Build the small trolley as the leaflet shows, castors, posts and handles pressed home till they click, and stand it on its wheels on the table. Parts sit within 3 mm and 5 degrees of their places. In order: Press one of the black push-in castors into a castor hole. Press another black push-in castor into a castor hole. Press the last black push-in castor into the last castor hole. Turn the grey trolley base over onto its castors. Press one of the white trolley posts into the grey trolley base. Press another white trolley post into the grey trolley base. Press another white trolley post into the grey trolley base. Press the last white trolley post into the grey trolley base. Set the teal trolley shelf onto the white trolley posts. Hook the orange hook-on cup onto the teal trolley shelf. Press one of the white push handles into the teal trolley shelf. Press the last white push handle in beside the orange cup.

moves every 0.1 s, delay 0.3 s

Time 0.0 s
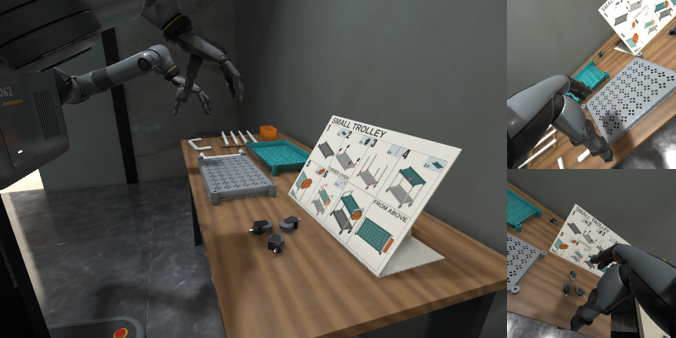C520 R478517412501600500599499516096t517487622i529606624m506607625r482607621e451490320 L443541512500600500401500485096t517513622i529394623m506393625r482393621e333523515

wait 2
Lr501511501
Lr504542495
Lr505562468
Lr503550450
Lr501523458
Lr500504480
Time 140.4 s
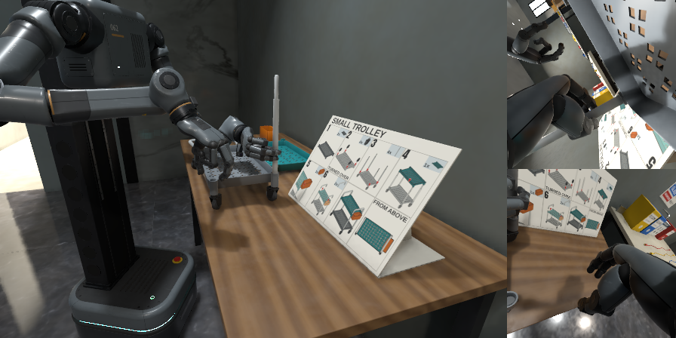C520 R478561407500600500591500458050t516513623i527580625m506580625r487540566e370517384 L519563450593515467534500594007t514465622i525441625m506442624r486457556e423543553

hold
L500503500
L500506500t504476490i499515494m500512494
Lt501491497i500505498m500504498
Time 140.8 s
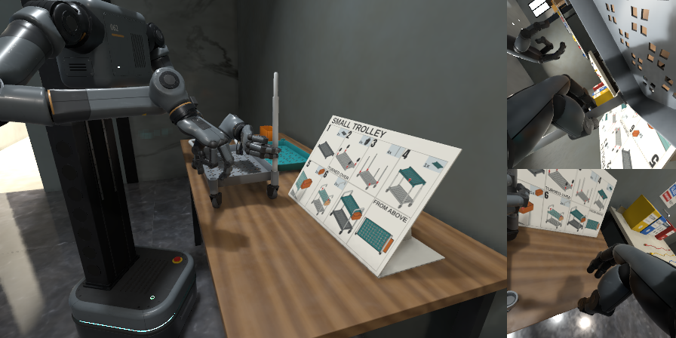C520 R478561407500600500591500458050t516513623i527580625m506580625r487540566e370517384 L519561450593515467534500594007t515465622i525441625m506442624r486457556e423543554

Lt500501500i500499500m500499500
Lt500501500i500499500m500499500
Lt500501500i500499500m500499500
Lt500501500i500498500m500498500
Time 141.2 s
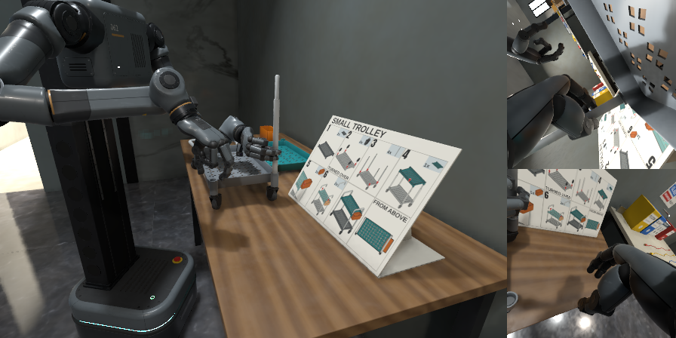C520 R478561407500600500591500458050t516513623i527580625m506580625r487540566e370517384 L519563450593515467534500594008t514466622i525440625m506441624r486457556e423543553

Lt501505500i501495500m500494500r500501502
Lt502510501i501491500m500491500r500501505
Lt502508501i501493500r500501505
Lt501504501r500501505
Lr500501505
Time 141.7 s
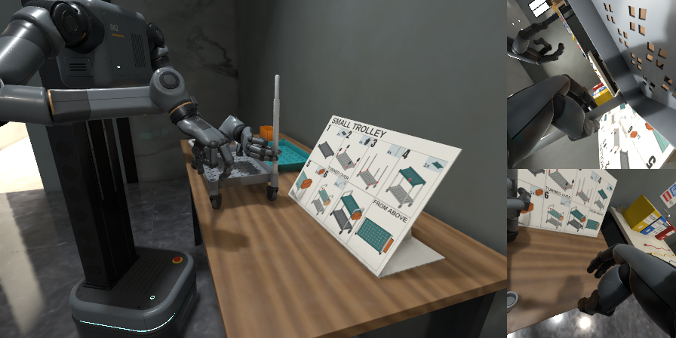C520 R478561407500600500591500458050t516513623i527580625m506580625r487540566e370517384 L519563450593515467534500594016t515469623i525436625m506437624r486457557e423543553

Lr500501504
R498500498 L498500501t500501500i500499500m500498500r500501503
R485500484 L487498505t500502500
R471500470 L474495509i500498500m500498500
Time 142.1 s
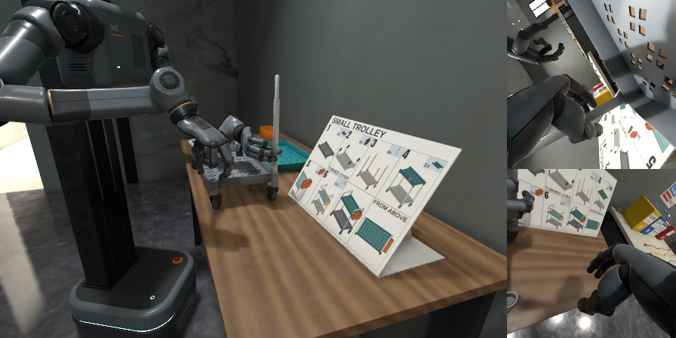C520 R478561407500600500591500458050t516513623i527580625m506580625r487540566e370517384 L519563450593515467534500594030t516477624i526430625m506430625r487459563e423543553

R464499464 L467493513500499500500t501502500i500498500m500498500
R463499463 L469493518499497501500
R464500463 L480498530497492505500t500501500
R465500464 L491502540495488508500
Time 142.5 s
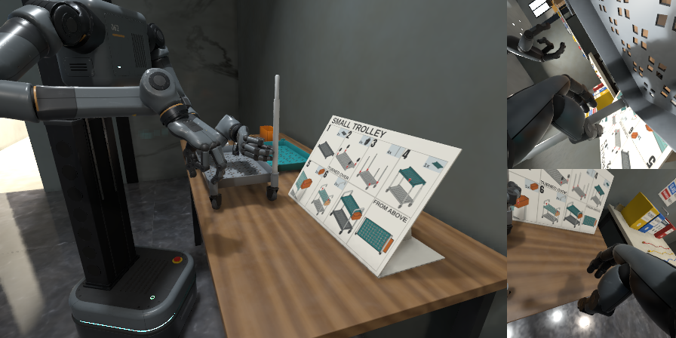C520 R472562400500600500591500458050t517513623i527580625m506580625r487540566e362512383 L514562452593515467534500594033t516478624i526428625m506428625r487460566e419545557

R465500463 L496504545494485509500
R466500465 L497504546494485509500
R479500478e482486505 L497504545495485510500
R493500492 L497504545495484510500
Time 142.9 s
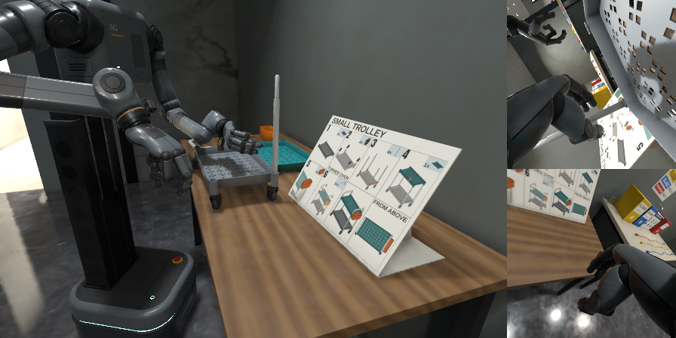C520 R456561384500600500591500458050t517513623i527580625m506580625r487540566e343501383 L504561465595521476524506597036t517479624i526427625m506427625r487460566e405547565

L498504546494484510500
L498504546494484510500
L498504546495484510500
L497503545495484509500
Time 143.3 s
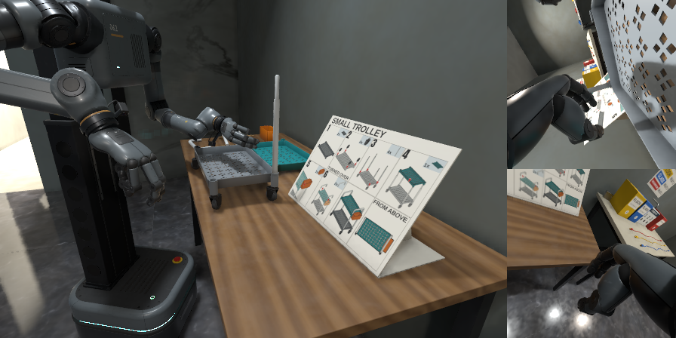C520 R446561374500600500591500458050t517513623i527580625m506580625r487540566e335495386 L503563485594534494500517599036t517479624i526427625m506427625r487460566e390548568

L498503545494484509500
L498504545494485510500
L498504546495485510500
L498503546495484510500e490495505
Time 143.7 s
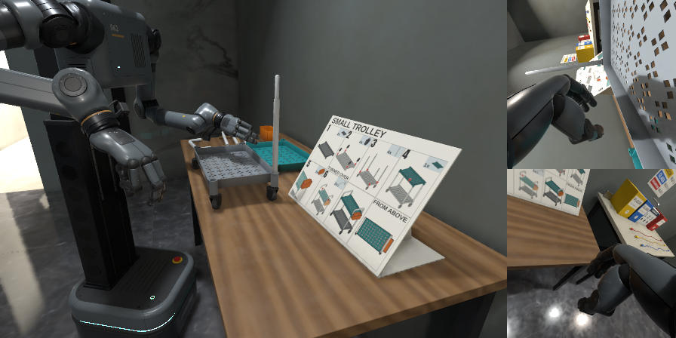C520 R447561374500600500591500458050t517513623i527580625m506580625r487540566e335495386 L501566506587547512475523594036t517479624i526427625m506427625r487460566e378546568

L498503546494484510500
L499503545495485509500
L499504545495485509500
L498504546495485510500
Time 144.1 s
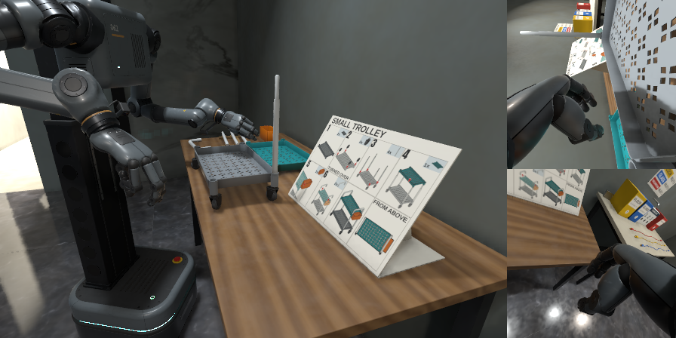C520 R447561374500600500591500458050t517513623i527580625m506580625r487540566e335495386 L500568526575562525451526583036t517479624i526427625m506427625r487460566e372544570

L498504546495485510500
L499503547495484510500
L499503547494484510500
L499503546494485510500
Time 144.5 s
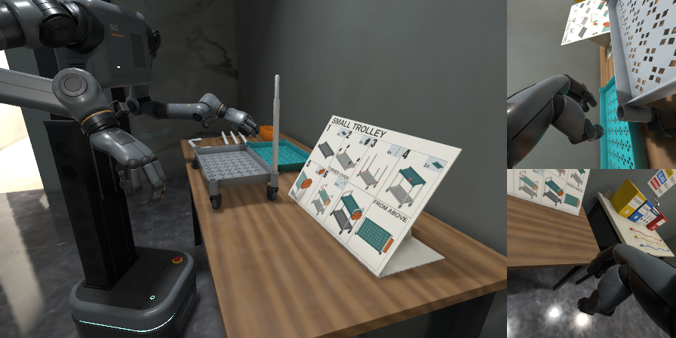C520 R447561374500600500591500458050t517513623i527580625m506580625r487540566e335495386 L499570546558574534430524568036t517479624i526427625m506427625r487460566e370542573

L499503546495485510500
L498504547495485510500
L498504548495484510500
L499504547495485509500
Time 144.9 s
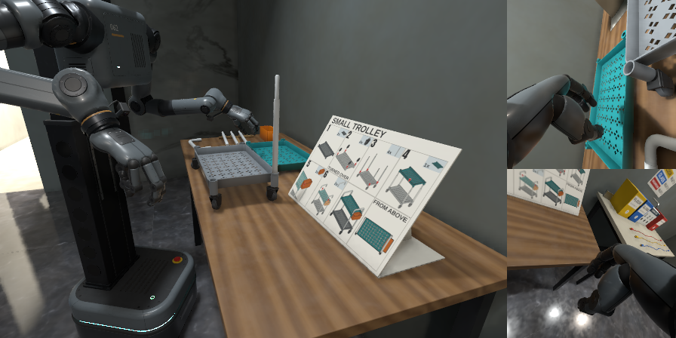C520 R447561374500600500591500458050t517513623i527580625m506580625r487540566e335495386 L498572567537585538414517548036t517479624i526427625m506427625r487460566e372542576

L499504548495485510500
L499504547494485510500
L498504547494485510500
L498504548495485510500
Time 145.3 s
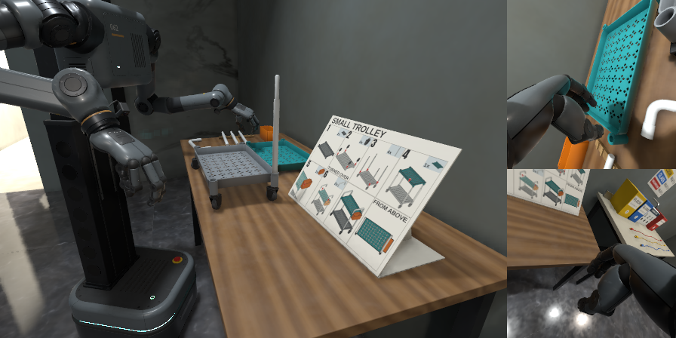C520 R447561374500600500591500458050t517513623i527580625m506580625r487540566e335495386 L496574587516592536404506526036t517479624i526427625m506427625r487460566e377542580

L499504548495485509500
L499505548495485509500
L498505548495484510500
L498504544495486509500
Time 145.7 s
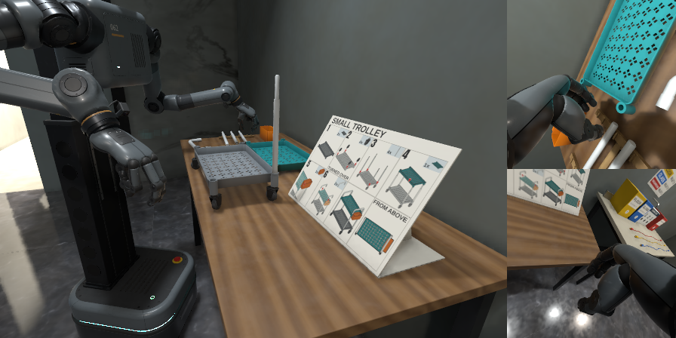C520 R447561374500600500591500458050t517513623i527580625m506580625r487540566e335495386 L495576608494596529400492504036t517479624i526427625m506427625r487460566e386541585

L499502527497491505500
L500500510
hold
hold
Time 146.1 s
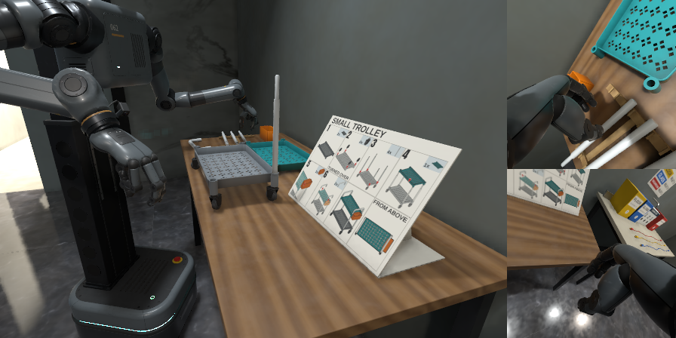C520 R447561374500600500591500458050t517513623i527580625m506580625r487540566e335495386 L494579627475595517404478483036t517479624i526427625m506427625r487460566e397538591

hold
hold
R500500501
hold
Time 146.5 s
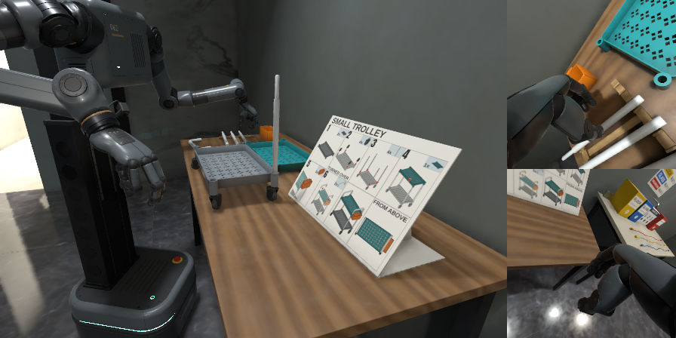C520 R447561374500600500591500458050t517513623i527580625m506580625r487540566e335495386 L493578630473595516405476481036t517479624i526427625m506427625r487460566e398538592

hold
L500501500500500501500
L500501500
hold
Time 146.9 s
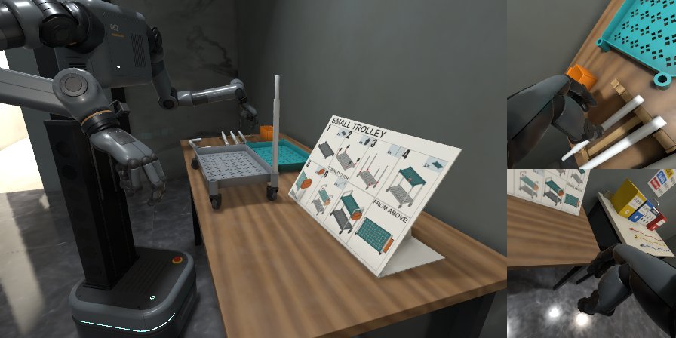C520 R447561374500600500591500458050t517513623i527580625m506580625r487540566e335495386 L494579630473595516405476481036t517479624i526427625m506427625r487460566e398538592

L498510498
R500500500 L493528495
L491538494
L493535496
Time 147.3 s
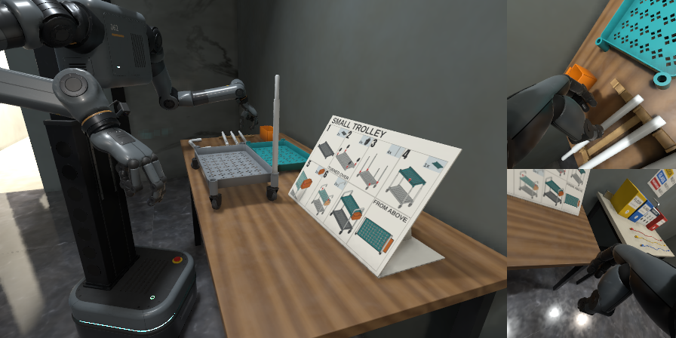C520 R447561374500600500591500458050t517513623i527580625m506580625r487540566e335495386 L494579630473595516405476481036t517479624i526427625m506427625r487460566e399538592

L496527498
L498519499
L499513500t500494500i499506500m500505500
L500507500
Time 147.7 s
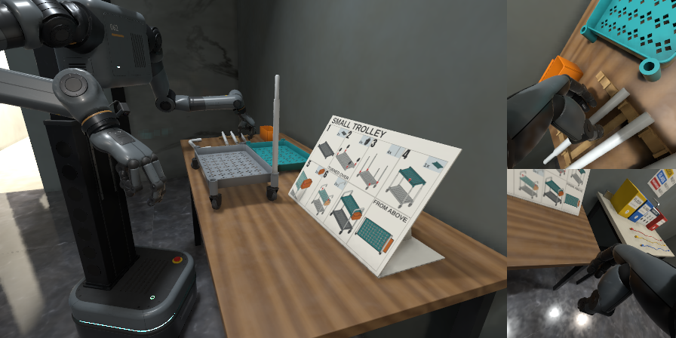C520 R447561374500600500591500458050t517513623i527580625m506580625r487540566e335495386 L491594628472595516405475481036t517479624i526427625m506427625r487460566e396540589

L500503500t500494500i499506500m500505500
Lt500495500i499506500m500505500
Lt500496500i499506500m500505500
L500501500t500495500i499506500m500505500
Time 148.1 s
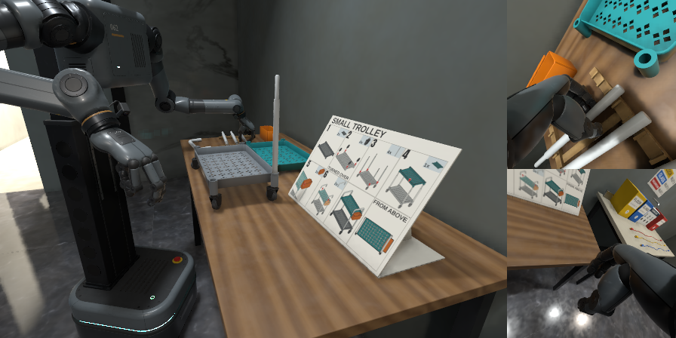C520 R447561374500600500591500458050t517513623i527580625m506580625r487540566e335495386 L491598628473595516405476481026t517474624i525432625m506431625r487460566e396541588

Lt500495500i499506500m500505500
Lt500495500i499506500m500505500
Lt500500499i500502500m500506500
Lt501486495i499507497m500506497r500500499
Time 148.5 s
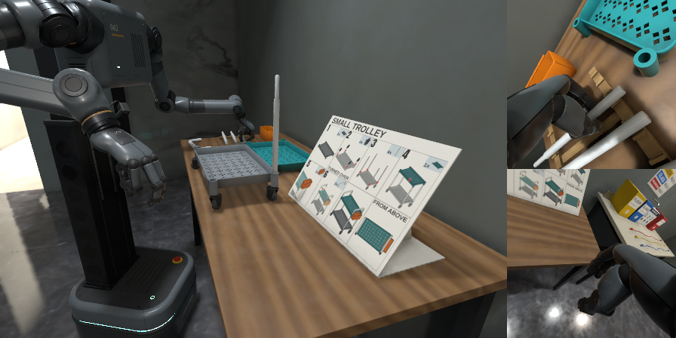C520 R447561374500600500591500458050t517513623i527580625m506580625r487540566e335495386 L490599628473595516405476481016t517470624i525439625m506436625r487460566e396541587

Lt503472489i499514494m500511494r500500497
Lt505462482i499518492m500515491
Lt505464483r500500497
Li499518492m500517491r500500497
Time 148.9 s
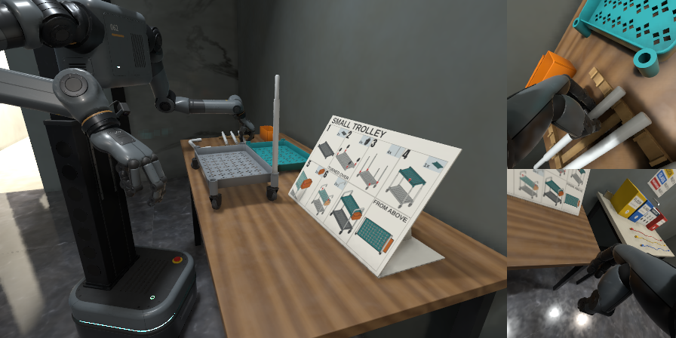C520 R447561374500600500591500458050t517513623i527580625m506580625r487540566e335495386 L491599628472595516405476481010t516468623i524443625m506440625r487460566e396541587

L500496500r500500497
L500489500t505473488i499515494m500514493r500500497
L500480500t504476490i499513495m500512494r500500497
L501472500
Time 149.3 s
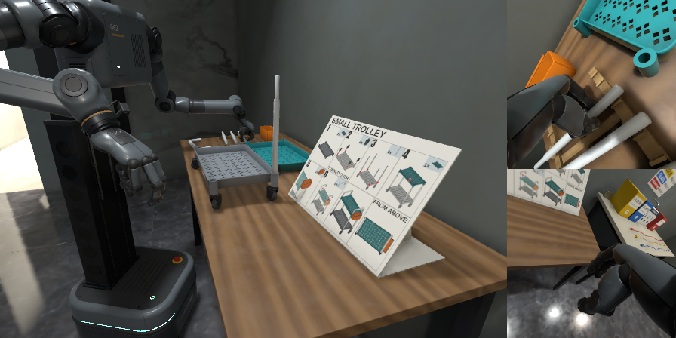C520 R447561374500600500591500458050t517513623i527580625m506580625r487540566e335495386 L491599628472595516405476481007t516465623i524443624m506440624r487460562e396541588

L501469500r500499498
L501468500e501499503
L500475500r500499499
Lt504474489i499514494m500513493r500499499
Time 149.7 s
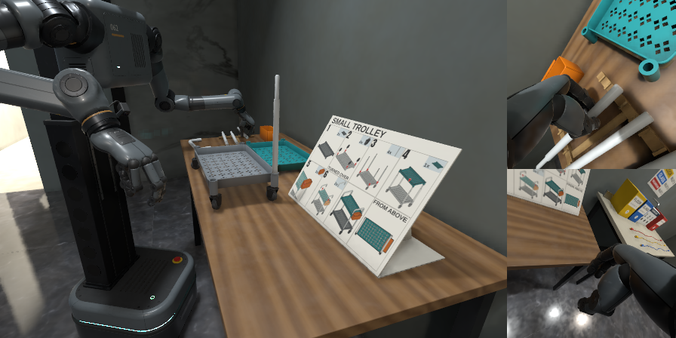C520 R447561374500600500591500458050t517513623i527580625m506580625r487540566e335495386 L491589628473595516405476481007t516465623i524443625m506440624r487460558e395540589

L500498500t504475490m500513494r500499499
Lt504476491i499513495r500499499
hold
L501495489502503498500
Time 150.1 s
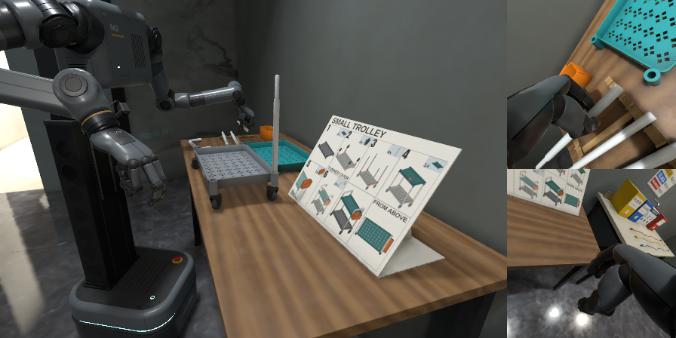C520 R447561374500600500591500458050t517513623i527580625m506580625r487540566e335495386 L490581628473595516405476481007t516465623i524443624m506440624r487458557e395539590

L503487468505507494500
L503482453507510491500
L503481449508511491500t504474489i499514494
L503481449508511491500t505471487i499516494m500515493
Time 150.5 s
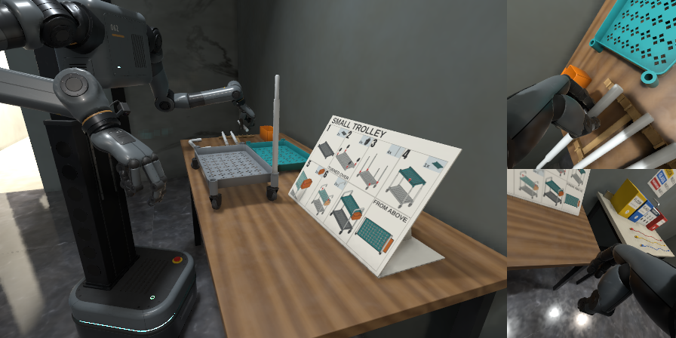C520 R447561374500600500591500458050t517513623i527580625m506580625r487540566e335495386 L491580624475595518404478483007t516465623i524443624m506440624r486457556e394540589

L504482450507511491500t505468485i499518493m500516492
L504482451507511491500t506466483i499518492m500517491
L504482450507511491500
L503482450507511491500
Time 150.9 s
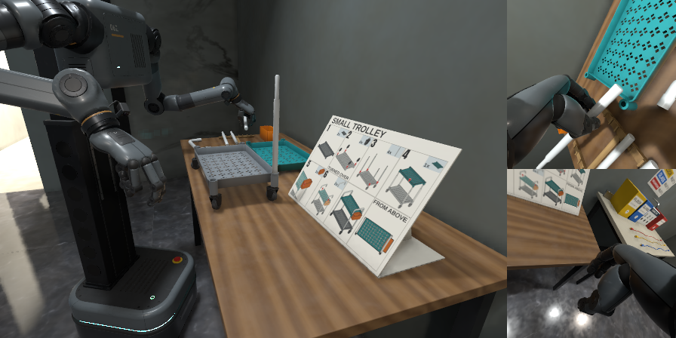C520 R447561374500600500591500458050t517513623i527580625m506580625r487540566e335495386 L493571603493594533400494497007t517465623i524443625m506440624r486457556e385542583

L503482450507510491500
L504482450507511491500
L504482451508511491500
L503483451508511491500
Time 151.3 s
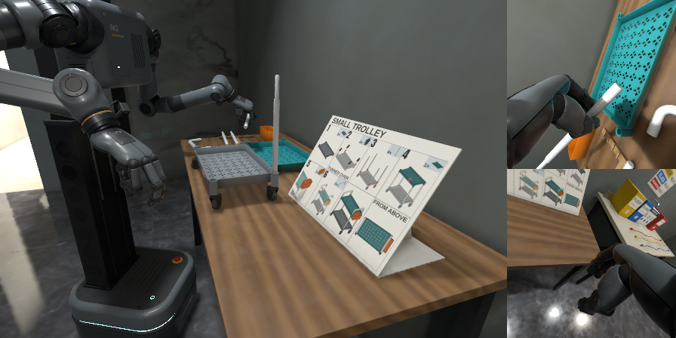C520 R447561374500600500591500458050t517513623i527580625m506580625r487540566e335495386 L495563582512590542401507513006t517464623i524443624m506440624r486457556e380544578

L504483451507511491500
L504482450507511491500
L503483451507511490500
L502484451507511490500t505468484
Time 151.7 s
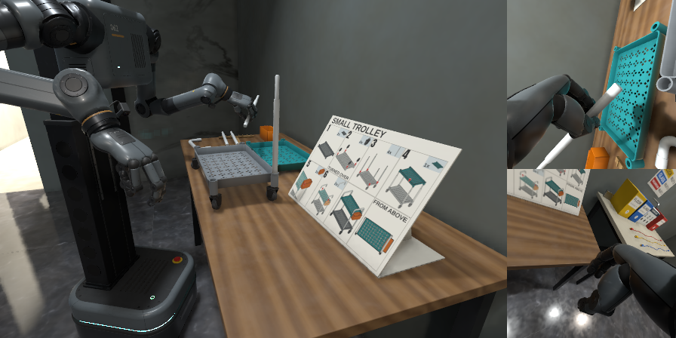C520 R447561374500600500591500458050t517513623i527580625m506580625r487540566e335495386 L497555561531581549406518530006t517464623i524443624m506440624r486457556e378545574

L501485450508512491500
L500488451508512490500
L498490451508512490500t505470486i499517493m500516492e510501500
L495493451508513490500t505469485i499518492
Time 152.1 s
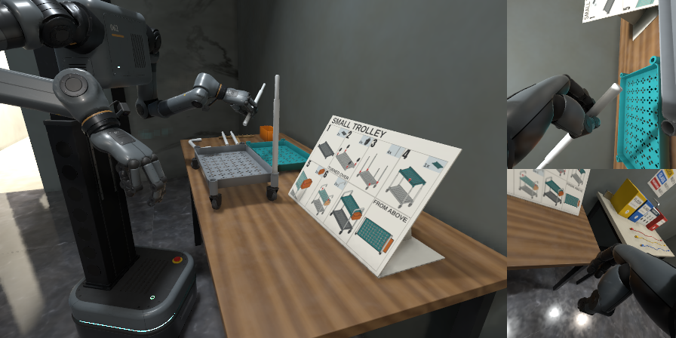C520 R447561374500600500591500458050t517513623i527580625m506580625r487540566e335495386 L498547539551569551416526547006t517464623i524443624m506440624r486457556e380546570

L493496452509513489500t504470486i499517492
L491499454509513489500t505469485i499518492
L490501455508513490500t505468484m500517491
L488504456508513490500
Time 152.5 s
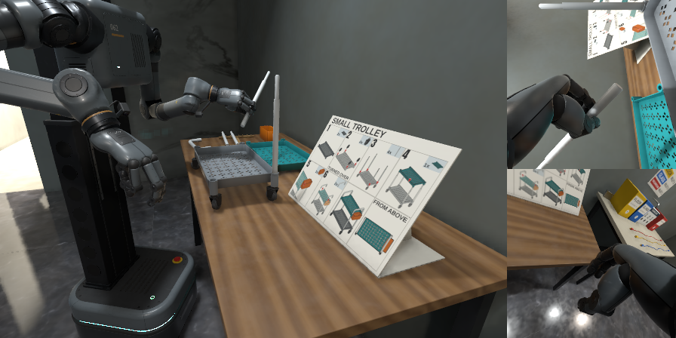C520 R447561374500600500591500458050t517513623i527580625m506580625r487540566e335495386 L497542518569553549431531565006t517464623i524443624m506440624r486457556e385547569

L486506457508513490500
L485508458508512490500
L485508459508512490500
L485509459509513490500t504470487i499517493m500516492
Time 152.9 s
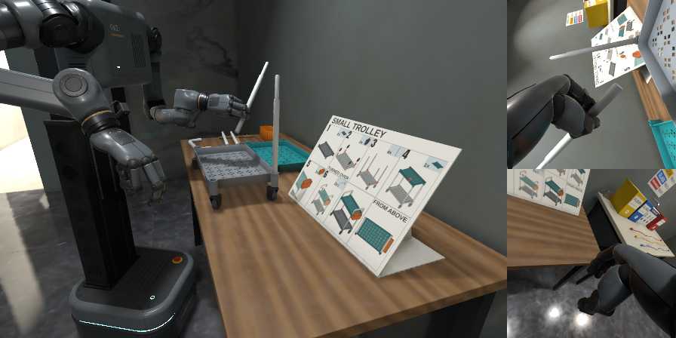C520 R447561374500600500591500458050t517513623i527580625m506580625r487540566e335495386 L493543497585535540449531580006t517464623i524443624m506440624r486457556e388547569

L486509460509513490500t505469486
L486509460508513490500t505468484i498519492m500517491
L485508459508513490500
L485508459509513489500
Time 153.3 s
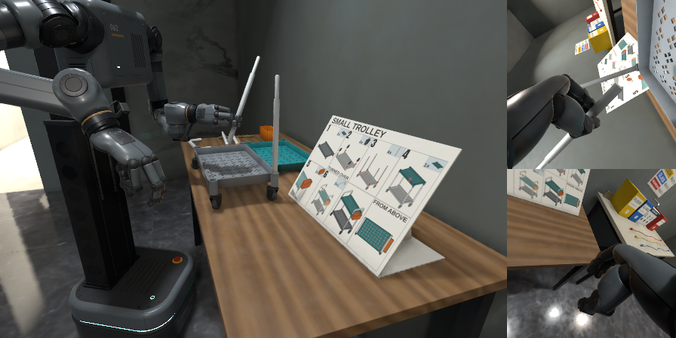C520 R447561374500600500591500458050t517513623i527580625m506580625r487540566e335495386 L487545479595516528469526592006t517464623i524443624m506440624r486457556e395547568

L486508459509512489500
L487508460508512490500
L486508460508513491500
L486508460509513490500
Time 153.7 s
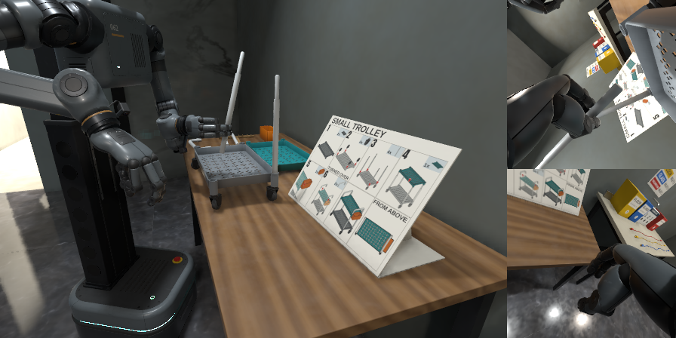C520 R447561374500600500591500458050t517513623i527580625m506580625r487540566e335495386 L481548461599497510490516598006t517464623i524443625m506440624r486457556e404547565

L486509460509513490500
L490513470507510493500
L495518484503505497500
L498516495501502499500
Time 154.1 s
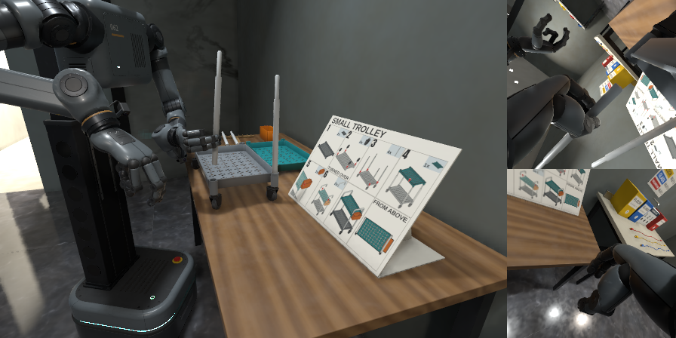C520 R447561374500600500591500458050t517513623i527580625m506580625r487540566e335495386 L474551442598481491510503599006t517464623i524443625m506440624r486457556e414546558

L499508499t504471486i499518492m500516492
Lt504474489i499516493m500514493
Lt503478491i499514494m500512494
hold
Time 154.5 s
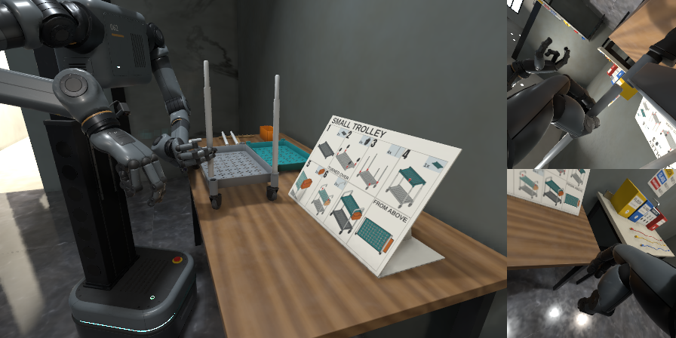C520 R447561374500600500591500458050t517513623i527580625m506580625r487540566e335495386 L472558435596476483517498599006t517464623i524443625m506440624r486457556e419545552

Lt503477491i499513495
hold
L500499501
hold
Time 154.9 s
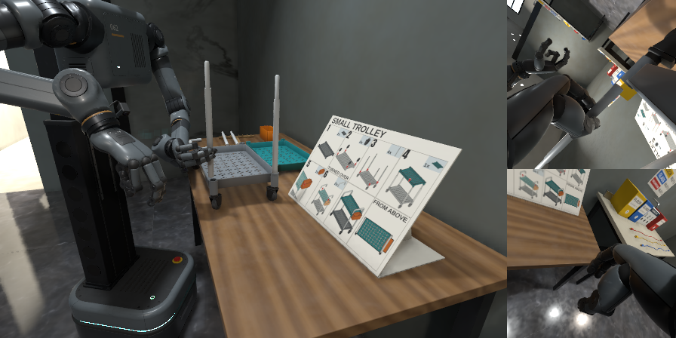C520 R447561374500600500591500458050t517513623i527580625m506580625r487540566e335495386 L472558435596477483517498599007t517465623i524443624m506440624r486457556e420545552

hold
hold
L502503500500500499500
L504506500
L503507499499500499500
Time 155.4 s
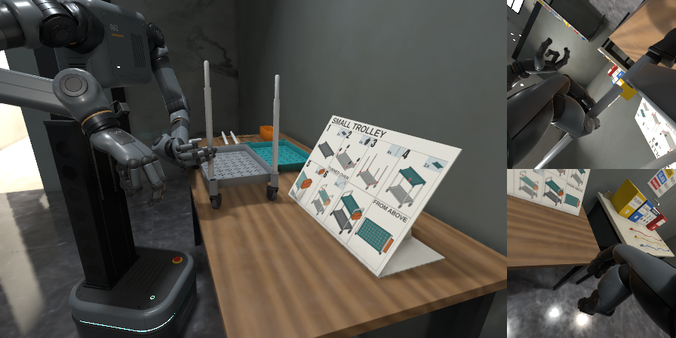C520 R447561374500600500591500458050t517513623i527580625m506580625r487540566e335495386 L472558436596477483517498599007t517465623i524443624m506440624r486457556e420545553

L500506499
L499505500500500500500
L500505501
L500504501
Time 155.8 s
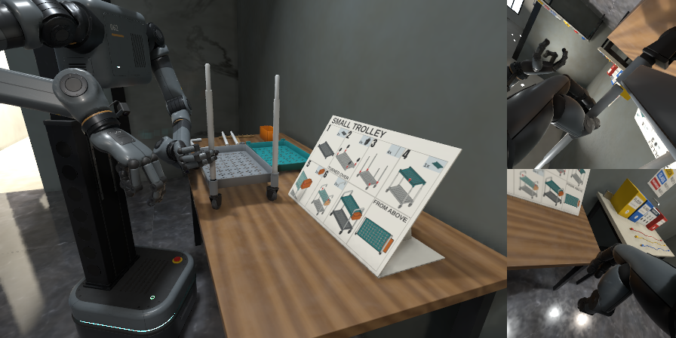C520 R447561374500600500591500458050t517513623i527580625m506580625r487540566e335495386 L473560435596475483517498599007t517465623i524443624m506440624r486457556e421544552

L500501500
hold
hold
L500504500
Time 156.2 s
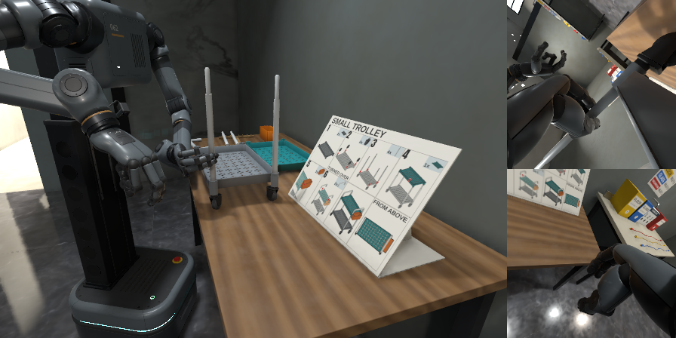C520 R447561374500600500591500458050t517513623i527580625m506580625r487540566e335495386 L473562436596475484517498599007t517465623i524443624m506440624r486457556e421544551

L500509500
L500511500
L499510500
L499509500
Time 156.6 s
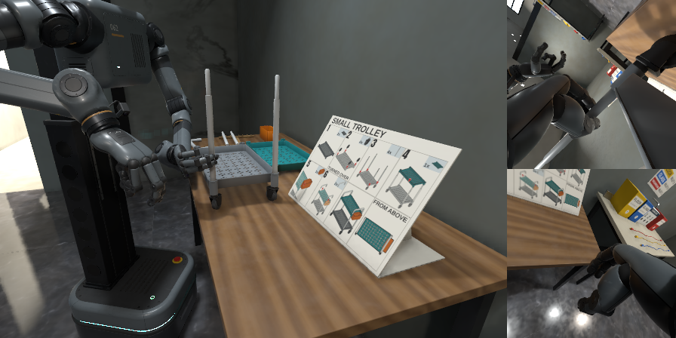C520 R447561374500600500591500458050t517513623i527580625m506580625r487540566e335495386 L473562435596475483517498599007t517465623i524443624m506440624r486457556e421544551

L500507500
L500508501t504474490i499514494m500512494
L500510501t505471487i499515493m500514493
L500512501t507469485i499517492m500516492
